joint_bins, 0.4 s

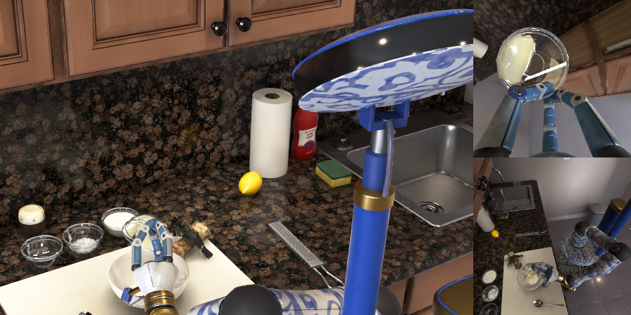R joints 77 -60 128 121 93 -79 -34, 449 259 218, 80 -29 52, -34 50 80, 4, tips 0 -8 145, -8 8 142, -10 -2 146. Torso joints 519. Camera -767 849 1100, 74 -48 -47, -53 -85 3

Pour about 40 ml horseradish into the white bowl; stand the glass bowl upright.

133 144 136 134 118 124 134 46 128 128 128 128 128 128 128 128 128 128
